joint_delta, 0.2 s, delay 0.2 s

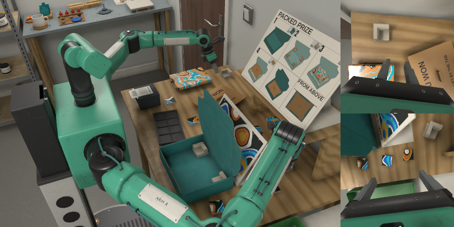R joints 95 65 -84 98 104 -93 -54, 577 -368 175, 1 22 -98, 100 0 1, 110. L joints 94 53 -95 73 89 -71 13, 751 436 100, 31 -5 -95, -13 -99 1, 36. Torso joints 549. Base. Camera 78 -969 1020, 21 76 -62, 94 -33 -7

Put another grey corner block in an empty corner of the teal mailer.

R501500501500501499500500 L490418503293510495461500 T499 B500500500
